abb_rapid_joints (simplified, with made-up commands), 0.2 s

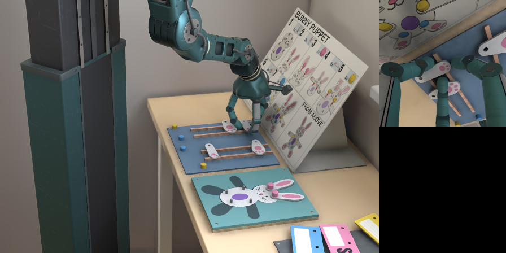R joints -81 6 64 -10 -30 -166, 149 365 22, 0 0 -100, -29 -96 0, 32, tips 0 -24 152, 21 12 152, -21 12 152. Torso joints 835. Base. Camera 722 -1007 831, -42 77 -48, 87 49 3
MoveAbsJ [-80.7,5.7,63.6,-9.7,-30.0,-165.8], v10, fine, tool0;
g_MoveTo 31.5;
Set_thumb [0.0,-23.9,152.2];
Set_index [20.9,12.1,152.0];
Set_middle [-20.9,12.1,152.3];
Set_torso [835.2];
Set_base [0.0,0.0,0.0];

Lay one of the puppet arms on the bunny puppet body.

MoveAbsJ [-80.8,6.2,61.9,-10.2,-28.8,-165.2], v40, fine, tool0;
g_MoveTo 31.7;
Set_thumb [0.0,-23.6,152.2];
Set_index [20.6,12.5,152.1];
Set_middle [-20.6,12.5,152.4];
Set_base [-0.1,0.0,0.0];
